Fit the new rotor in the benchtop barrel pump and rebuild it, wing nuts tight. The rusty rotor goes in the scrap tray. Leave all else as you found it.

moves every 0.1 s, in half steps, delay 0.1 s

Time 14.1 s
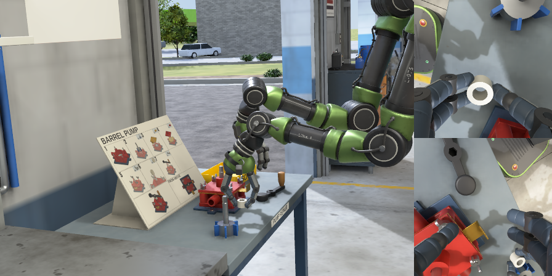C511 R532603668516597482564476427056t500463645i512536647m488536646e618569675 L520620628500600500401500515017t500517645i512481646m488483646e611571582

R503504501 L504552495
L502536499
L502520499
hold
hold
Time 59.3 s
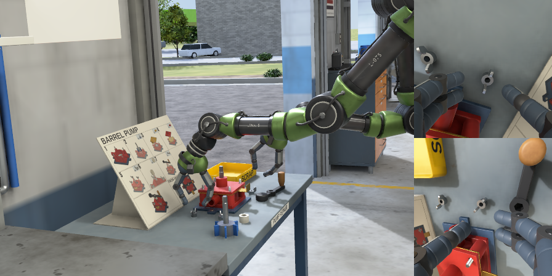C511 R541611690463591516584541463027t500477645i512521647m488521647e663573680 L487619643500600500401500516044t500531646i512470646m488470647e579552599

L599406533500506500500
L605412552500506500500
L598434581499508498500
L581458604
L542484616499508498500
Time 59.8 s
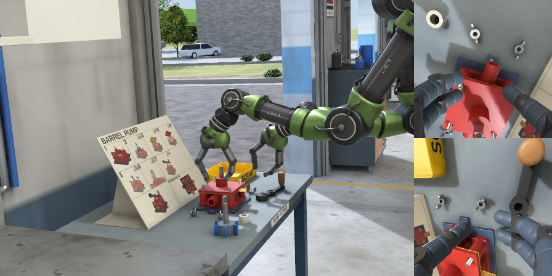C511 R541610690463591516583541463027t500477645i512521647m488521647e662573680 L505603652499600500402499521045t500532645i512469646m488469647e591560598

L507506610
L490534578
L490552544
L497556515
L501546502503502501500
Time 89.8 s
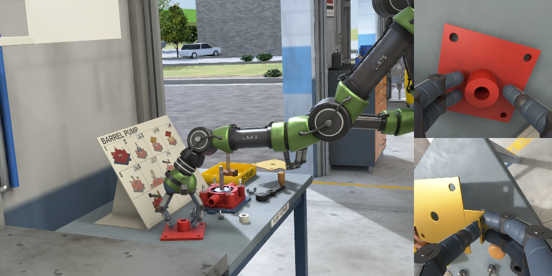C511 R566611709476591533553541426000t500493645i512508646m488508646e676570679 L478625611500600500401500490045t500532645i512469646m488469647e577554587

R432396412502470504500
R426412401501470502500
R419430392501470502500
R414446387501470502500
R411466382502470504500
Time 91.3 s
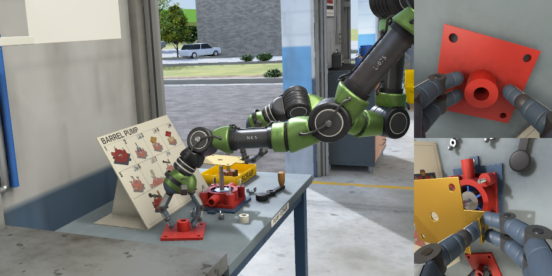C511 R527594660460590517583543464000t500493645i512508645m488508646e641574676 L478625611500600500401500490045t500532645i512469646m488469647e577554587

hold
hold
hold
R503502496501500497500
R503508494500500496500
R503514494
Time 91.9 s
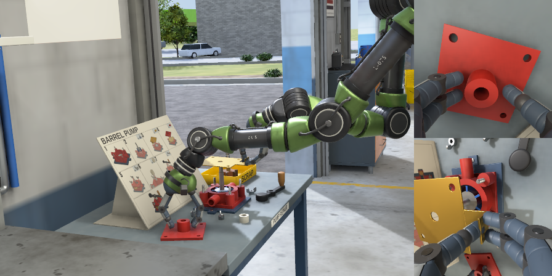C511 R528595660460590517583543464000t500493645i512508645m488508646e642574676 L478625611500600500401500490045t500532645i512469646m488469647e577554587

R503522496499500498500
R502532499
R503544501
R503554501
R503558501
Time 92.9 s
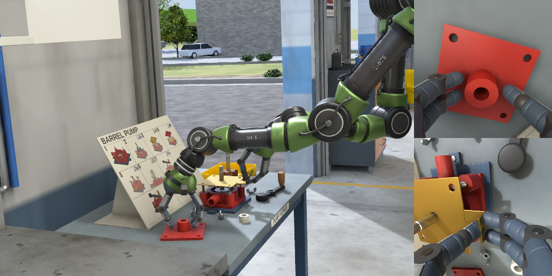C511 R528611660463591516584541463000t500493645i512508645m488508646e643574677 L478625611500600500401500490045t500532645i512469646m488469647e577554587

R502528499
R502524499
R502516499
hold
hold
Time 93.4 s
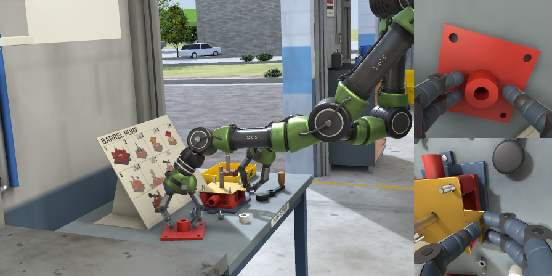C511 R528616660463591516584541463000t500493645i512508645m488508646e643574677 L478625611500600500401500490045t500532645i512469646m488469647e577554587

hold
hold
R503498501500500500500t500514492i500489495m500488495 L502500499t500495500i500505500m500505500
R503496501t500501500i500499500m500499500
R503492501t500499500i500502500m500502500 Lt500495500m500505500
R502488499t500498500i500503500m500503500 L502500499500498500500t500495500i500505500m500505500
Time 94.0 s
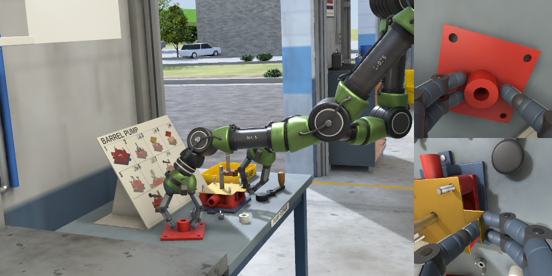C511 R528616660463592516584540463001t500491646i512509646m488509646e643574677 L478626611500600500401500490037t500527645i512474646m488474647e577554587

R502478499t500497499i500504500m500504500 Lt500495500i500504500m500505500
R502470499t500491499i500508500m500508500 Lt500495500i500504500m500505500
R502464499t500487500i500510500m500510500 Lt500495500i500505500m500501500
R502462504499500498500t500490501i500508501 Lt500495498i500504499m500505498
R494458519496504493500 Lt500483493i500513496m500514495
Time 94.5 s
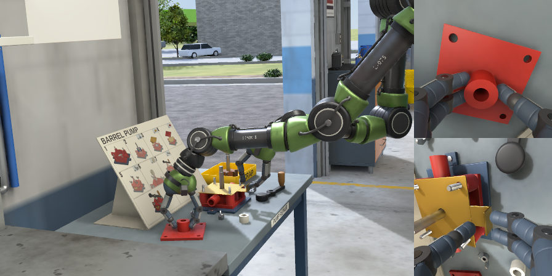C511 R528610660463591516584540463023t500479645i512519646m488519646e643574677 L478626611500600500401500489029t500523646i512477647m488477647e577554587

R487456543492510486500 Lt500473487i500521492m500523491
R476460577489514483500i500501500 L503494501t500471485i500523490m500525490
R468468608487516480500 L503492501t500471486i500523491m500525490
R461480630487518480500 L503488501t500472486
R458490641488518477500 L503484501
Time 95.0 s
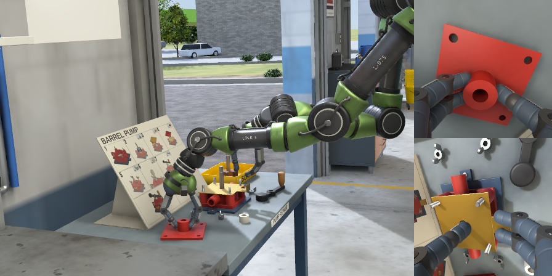C511 R524604671473595513584530455026t500478646i512521647m488521646e638573676 L478626611500600500401500489025t500520644i512479646m488478646e577554587

R457504644488518477500 L500476500i500523491
R456512642487516480500 L501468502500502500500
R459522638487516480500 L507456510500506500500
R462526627487516480500 L515440524500510500500
R468526606489518479500 L525422546500514500500
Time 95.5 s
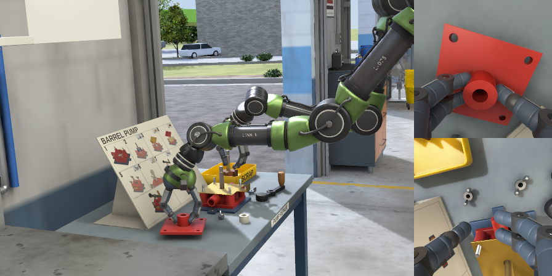C511 R514607701490599505581511443026t500478646i512521647m488521646e619570681 L478620612500600500400500491025t500520644i512479646m488478646e579555587

R477522580489516479500 L535408565500516500500
R488514550492512486500 L543404584500516500500
R495506525 L549406594500516500500
L553412603500516500500
L556420608500516500500
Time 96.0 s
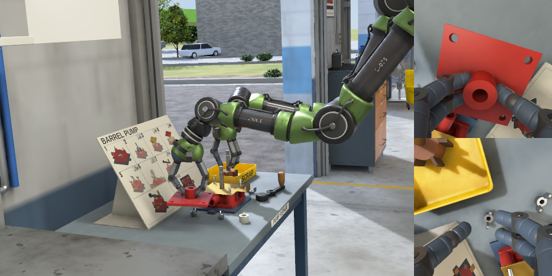C511 R511610711500600500577501437026t500478646i512521647m488521646e610566685 L486603627500600500400500502025t500520644i512479646m488478646e583557592

R502498499500500500500 L558426612500516500500
L559434614500516500500
L559440618500516500500
L560448620500516500500
L560458620502516499500
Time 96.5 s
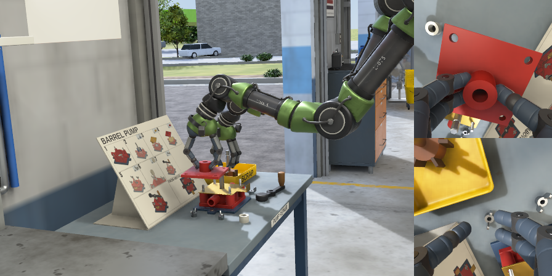C511 R511610711500600500577500437026t500478646i512521647m488521646e610566685 L495592647499600500401499511025t500520644i512479646m488478646e585556599

R504498498 L560472615501516497500
L552486597502516499500
L543500575500516500500
L527512547
L515520524
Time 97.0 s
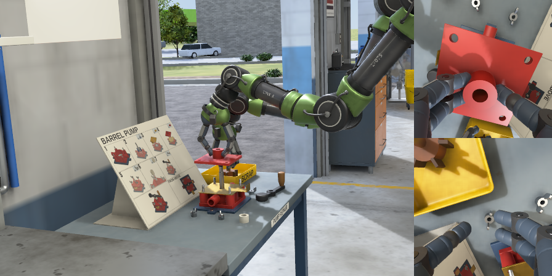C511 R511610711500600500577500437026t500478646i512521647m488521646e610566685 L506589668500600500403500523025t500520644i512479646m488478646e587553609

L506516506
hold
hold
hold
Lt500473487i500524490m500526490
hold
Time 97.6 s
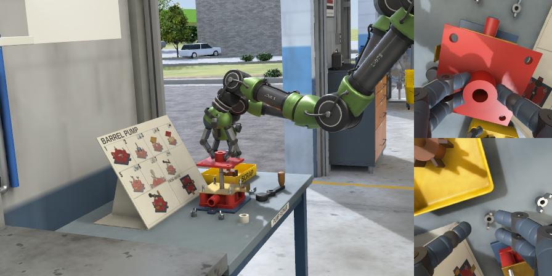C511 R511610711500600500577500437026t500478646i512521647m488521646e610566685 L506592669500600500403500523025t500520644i512479646m488478646e588553609

hold
hold
R503498496
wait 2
L502500495501498497500
L500504496501498493500
L500510496
L501516497500498496500
L503530496
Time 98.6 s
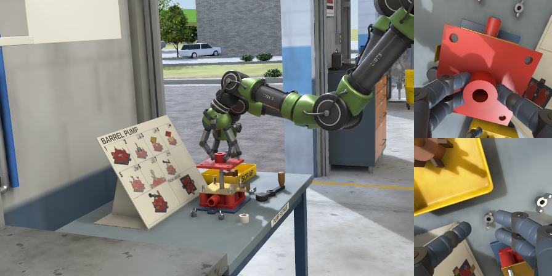C511 R511610711500600500577500437026t500478646i512521647m488521646e610566685 L506593669503600500403502523025t500520644i512479646m488478646e587552609

L504542498
R503496496 L504554498
L504558498
L504550498
L501540497
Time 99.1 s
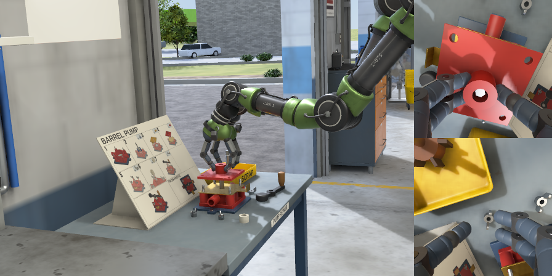C511 R511610711500600500577500437026t500478646i512521647m488521646e610566685 L506604669503600500403503522025t500520644i512479646m488478646e587553609

L501530497
L503524496
L504522498
L504522498
L502518499
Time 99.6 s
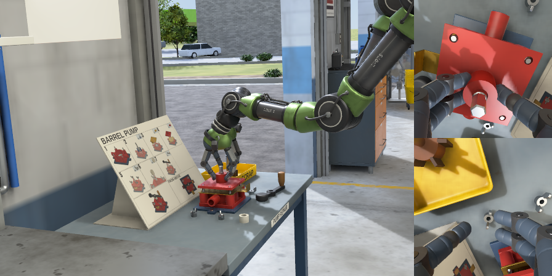C511 R511610711500600500577500437026t500478646i512521647m488521646e610566685 L506610669503600500403503522025t500520644i512479646m488478646e588553608

L501512497
hold
hold
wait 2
L504496498t500486495i500513496m500514496
L502494499t500501500i500501500m500501500
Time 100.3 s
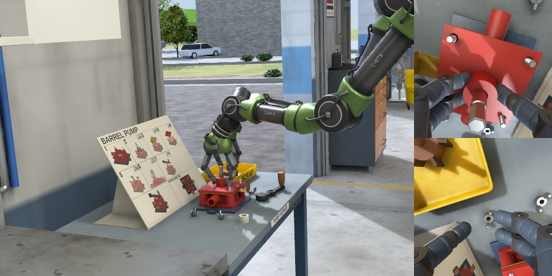C511 R511610711500600500577500437026t500478646i512521647m488521646e610566685 L506612669503600500402503522025t500520644i512479646m488478646e587553608

L502492499t500501500i500499500m500499500
L502486499t500502500i500497500m500497500
L502476499t500502500i500497500m500497500
L504468498t500507500i500493500m500493500
L503458496t500508501m500494500
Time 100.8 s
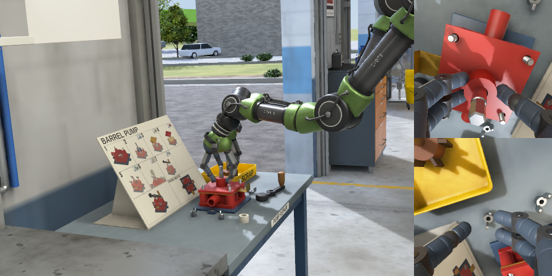C511 R512610711500600500577500437026t500478646i512521647m488521646e610566685 L506611669503600500402503522031t500523644i512475647m488475647e587553609

R500502496500502500500 L503448496m500496500
R495516482500508500500 L498434492
R489534467500516500500 L490426482501502502500
R484546458500522500500 L472428461501504502500t500501500
R483544457500524500500 L453444439
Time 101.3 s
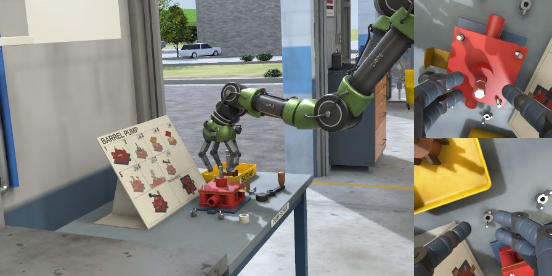C511 R511612709500600500575500434026t500478646i512521647m488521646e609566685 L506600669503600500403503522045t500531645i512469647m488469647e587553608

R487530468500518500500 L439486424500504500500
R494516481 L433530418498504501500
L437570421499504503500
L442592427499504503500
L449600434501504502500
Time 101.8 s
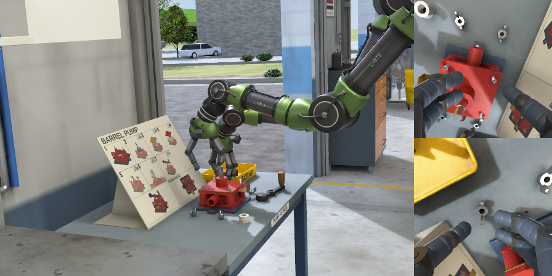C511 R508619704500600500568500426026t500478646i512521647m488521646e607565683 L493601655502600500403502525045t500532645i512469647m488469647e582552602

L454596441501504502500
L464580449502504504500
L473560462
L485536476
L493516488
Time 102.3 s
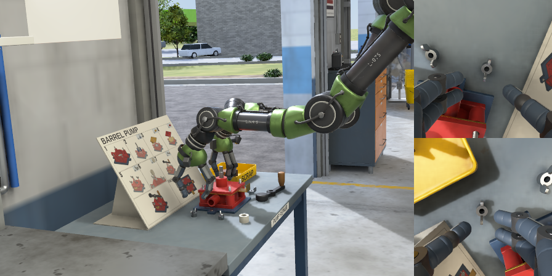C511 R508619704500600500568500426026t500478646i512521647m488521646e607565683 L486616645501600500404501528045t500532645i512469647m488469647e578551599

hold
hold
hold
R503514501500506500500 L500514500t500495500i500505500m500506500
R502530504500512500500 L499530503
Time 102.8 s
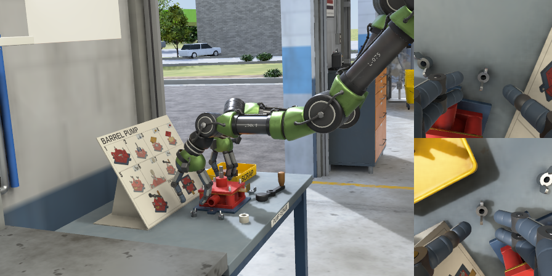C511 R508619704500600500567500426026t500478646i512521647m488521646e607565683 L484619644500600500404500528044t500531645i512470647m488470647e577551598

R503542505500518500500 L499542503498500501500t500495500i500505500
R503546505501520502500 L499544503t500495500i500505500m500505500
R502540504 L501540502t500498500i500501500m500501500
R503534501 L503534501t500492498i500506499m500507498
R502522499 Lt500498500i500503500m500502500
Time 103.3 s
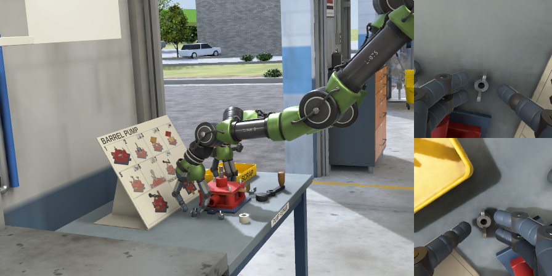C511 R509627705500600500560500420026t500478646i512521647m488521646e606564683 L484627644500600500404500528032t500525645i512476647m488476647e575548600

L504512498t500492498i500506499m500507499
Lt500501501i500500501m500499501
Lt500502501
hold
Li500499500
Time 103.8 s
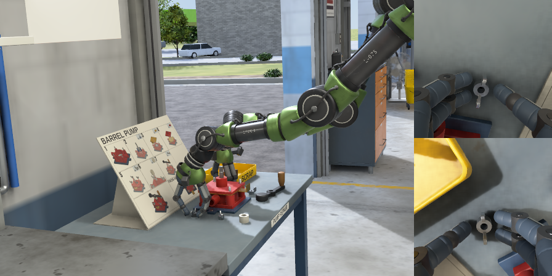C511 R509629705500600500559501419026t500478646i512521647m488521646e605564683 L484629644500600500404500528025t500522645i512479647m488479647e574547601

Rt500505500i500496500m500497501
R502500499499500498500i500495500m500496501
Rt500505500m500496500
Rt500505500i500495500m500494500
Rt500505500i500495500m500494500
Rt500505500i500495500m500495500
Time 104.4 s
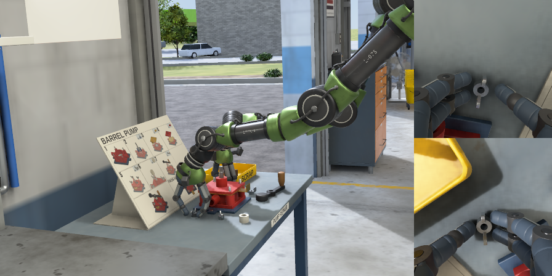C511 R509629705500600500559500419016t500483646i512516647m488517647e605564683 L484629644500600500404500528027t500522645i512478647m488479647e574547601

Rt500501500i500498500m500494500
Ri500500499m500494500
Rt500504499i500497499m500498499
Rt500510496i500493497m500496497
Rt500511496i500492498m500495497
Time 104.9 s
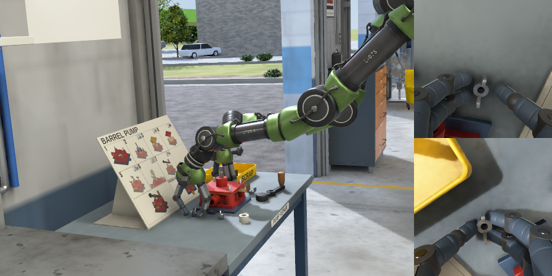C511 R509629705500600500559500419010t500485646i512514647m488511647e605564683 L484629644500600500404500528027t500522645i512478647m488479647e574547601

Rt500511495i500491497m500493497
R502494499i500490497
R502490499m500493497
R502486499i500489496m500493497
R502480499
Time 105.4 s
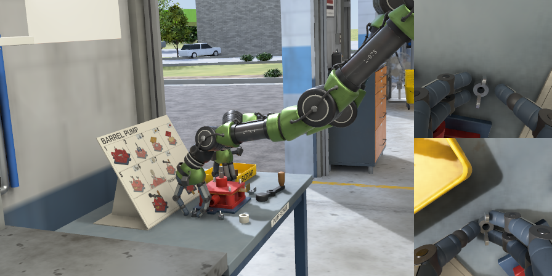C511 R508628705500600500559500419007t500489645i512514647m488511646e605564683 L484629644500600500404500528027t500522645i512478647m488479647e574547601

R504474498500498500500
R502462495500488500500
R499452489500474500500
R494436476500464500500
R488424461500458500500
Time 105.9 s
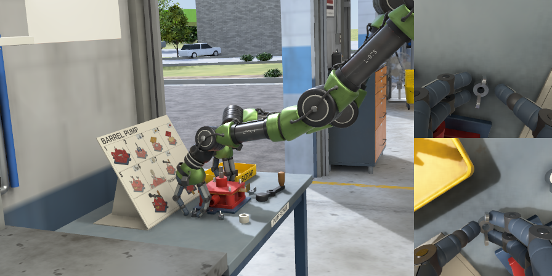C511 R508623704500600500565499424006t500489645i512514647m488511646e606564683 L484629644500600500404500528027t500522645i512478647m488479647e574547601

R481418444500456500500
R475422429500456500500
R473434421500456500500
R472450419500456500500
R476470426500456500500
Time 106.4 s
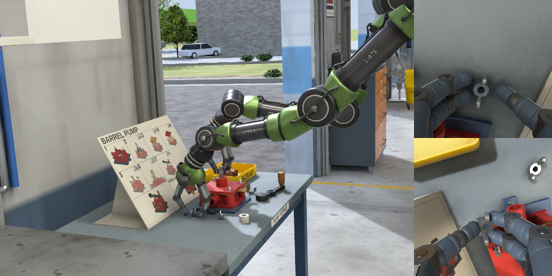C511 R505610694500600500582500443006t500489645i512514647m488511646e605564681 L484629644500600500404500528027t500522645i512478647m488479647e574547601

R481486440500458500500
R488504461498468501500
R494516481
R500518491
hold
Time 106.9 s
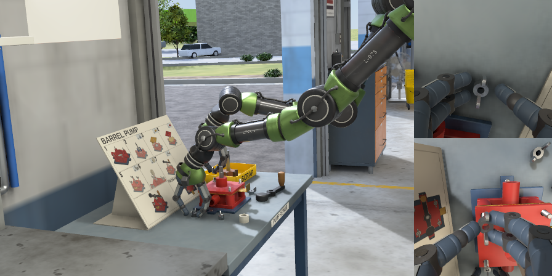C511 R501607684501600500594500465006t500489645i512514647m488511646e603563678 L484629644500600500404500528027t500522645i512478647m488479647e574547601

R502504499
hold
hold
hold
Rt500508497i500488495
hold
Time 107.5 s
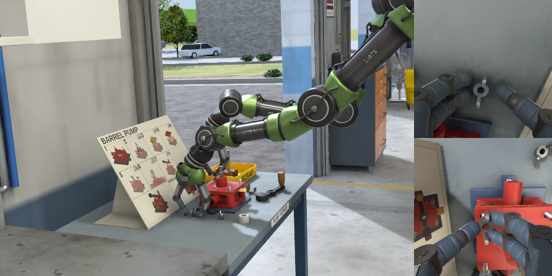C511 R501609684500600500594500466006t500489645i512514647m488511646e603563678 L484629644500600500404500528027t500522645i512478647m488479647e574547601

R503498501
hold
hold
R500500500501500497500
R499502498502500492500
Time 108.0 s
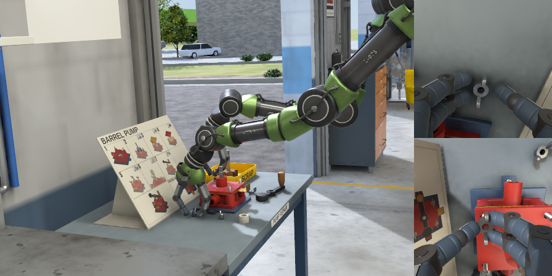C511 R501609684500600500594500466006t500488645i512513647m488510646e603563679 L484629644500600500404500528027t500522645i512478647m488479647e574547601

R497504499503500489500
R499506498
R502508499
R502510499
R502512499
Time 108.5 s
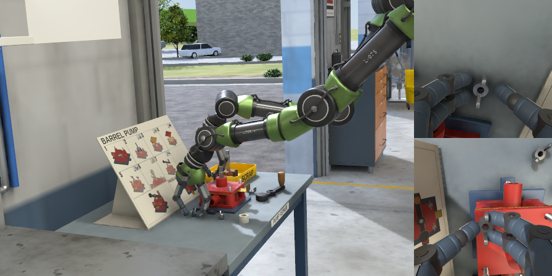C511 R500610684505600501594495466006t500488645i512513647m488510646e600561678 L484629644500600500404500528027t500522645i512478647m488479647e574547601

R502512499
R502510499
hold
hold
hold
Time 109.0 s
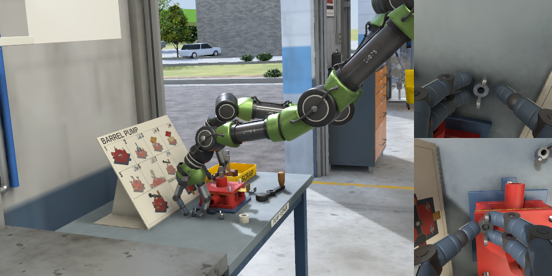C511 R500613684505600501594495466006t500488645i512513646m488510646e601561678 L484629644500600500404500528027t500522645i512478647m488479647e574547601

hold
Rt500504498i500495498m500497499
R504498500499500498500t500501500i500499500m500499500
R506496499497500495500t500499500i500502500m500502500
R508494498495500491500t500497500i500503500m500503500
R512488498493500483500t500497500i500504500m500504500
R518486495490500481500t500492500i500508500m500509500
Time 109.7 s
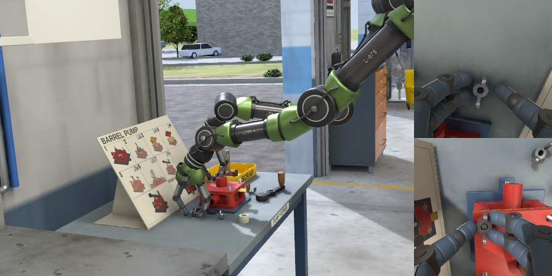C511 R501612684508600499594492466012t500484646i512515647m488513646e600561678 L484629644500600500404500528027t500522645i512478647m488479647e574547601

R523482492488502477500t500483499i500515500m500516500
R526482493488502477500t500474498i500522500m500523500
R528484505t500475497i500517500m500519500
R532490517496500488500t500490500
R542494518t500500501
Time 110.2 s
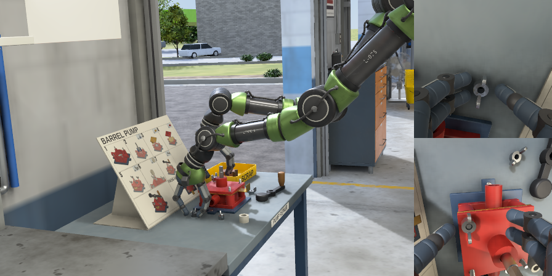C511 R506609684522597492591477467065t500455644i512538647m488537646e596559680 L484629644500600500404500528027t500522645i512478647m488479647e574547601

R554498512t500505501
R556500490
R548500467
R526500447500500500500
R501500438t500504500
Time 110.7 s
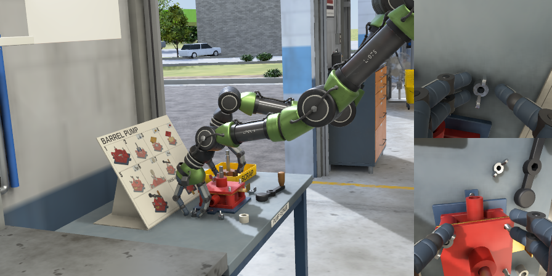C511 R514609682523597493591476466064t500457645i512539647m488539646e604563679 L484629645500600500404500528027t500522645i512478647m488479647e574547601

R471498447
R450498466t500502501
R441498496
R447500524 L501498497
R469500548t500496500
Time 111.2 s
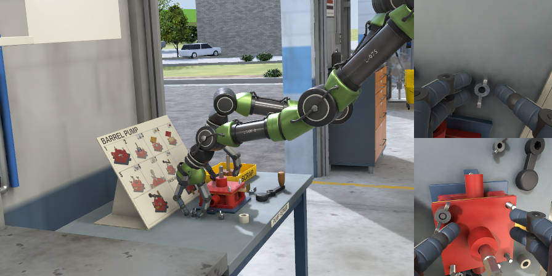C511 R507609677523597492591476467058t500464646i512539647m488539646e596559677 L484629644500600500404500528027t500522645i512478647m488479647e574547601

R498500560t500495500
R530498552t500495500
R553498535
R563498503
R556498474
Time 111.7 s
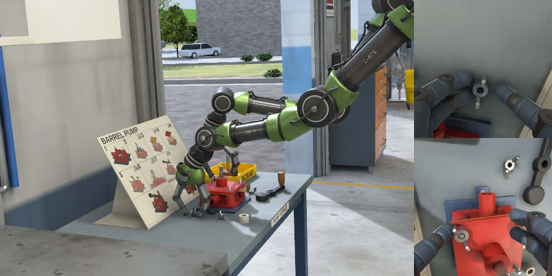C511 R509610685523597492591476467065t500457646i512539647m488539646e598560680 L484629644500600500404500528027t500522645i512478647m488478647e574548600

R534500450t500502500
R508500439t500504500
R477500444t500505500
R453498455
R442498486t500502499
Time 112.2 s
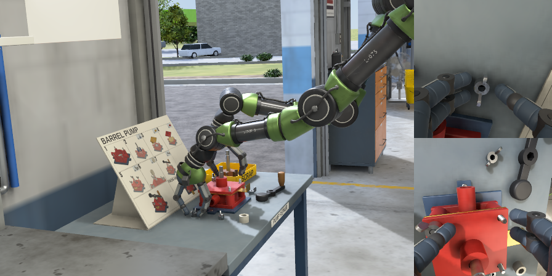C511 R512610677523597492591476466060t500462646i512539647m488539646e601562678 L484629645500600500404500528027t500522645i512478647m488478647e574547601

R442500515t500499500
R462500543t500497500
R488498559t500495500
R523498556
R549498540t500496500
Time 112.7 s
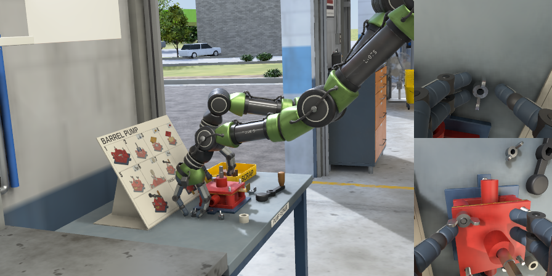C511 R505610682523597492591476467060t500461645i512539647m488539646e595558679 L484629644500600500404500528027t500522645i512478647m488478647e574547600

R561498512
R561500483
R542500455
R517500439t500503500
R484500441t500504501
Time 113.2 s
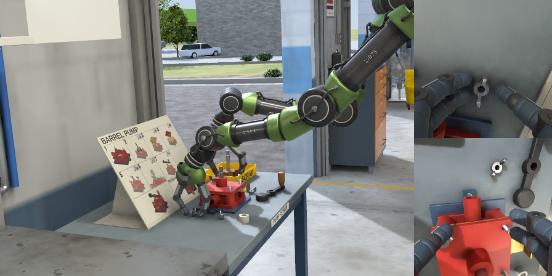C511 R515610682523597493591476466065t500457645i512539647m488539646e604563679 L484629645500600500404500528027t500522645i512478647m488478647e574547601

R457498450t500504501
R443498479
R440498507
R458500536
R482500555t500496500
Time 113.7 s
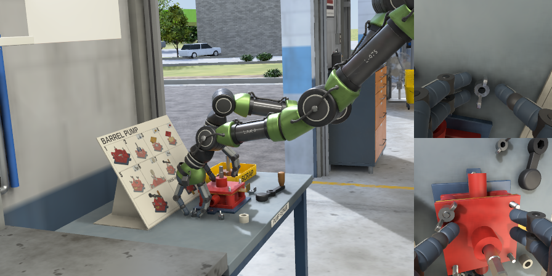C511 R507610677523597492591476467058t500463646i512539647m488539646e598560677 L484629644500600500404500528027t500522645i512478647m488478647e574547601

R512500555
R534498543t500496499
R545498524
R548498504
R540498490
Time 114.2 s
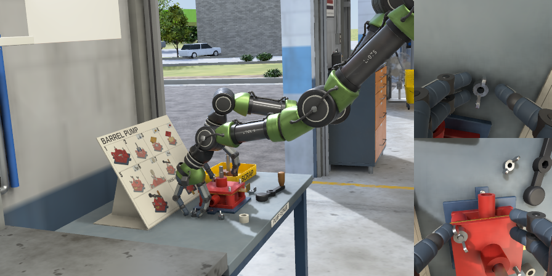C511 R509610685523597492591476467065t500457645i512539647m488539646e598560680 L484629645500600500404500528027t500522645i512478647m488478647e574548600

R531500481t500503500
R524500478t500506500
R519500476t500510500
R516502475t500513500
R513502473t500516500
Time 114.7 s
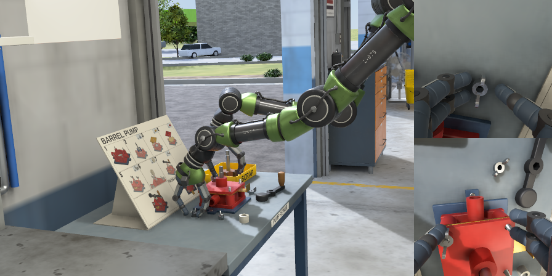C511 R513610684522597493591477466072t500449645i512539647m488539646e604563680 L484629645500600500404500528027t500522645i512478647m488478647e574548601

Rt500518500
Rt500520500
Rt500522500
Rt500524500
Rt500526499 Lm500500499
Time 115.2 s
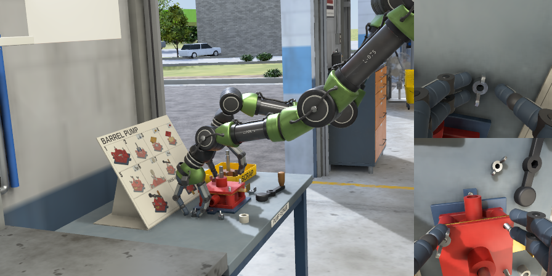C511 R514610683522597493591477464071t500450645i512539647m488539646e604563679 L484629645500600499404500528027t500522645i512478647m488478647e574548601

Rt500526498
Rt500527498
Rt500528497
Rt500529497 Lm500500501
Rt500529496
